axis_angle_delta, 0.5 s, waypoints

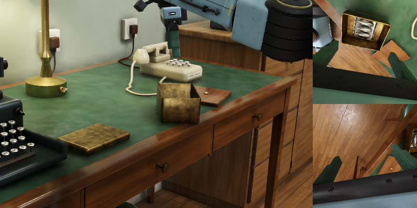R 460 58 269, 0 0 -100, 0 100 0, 110. L 575 329 196, -1 -15 -99, 100 -7 0, 110. Camera -849 618 479, 94 -16 -30, -16 -99 4

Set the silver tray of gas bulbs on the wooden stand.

right position: 0.0 0.0 -3.5
left position: 0.0 0.0 -3.5; rotation: -0.07 -0.87 0.49 0.1
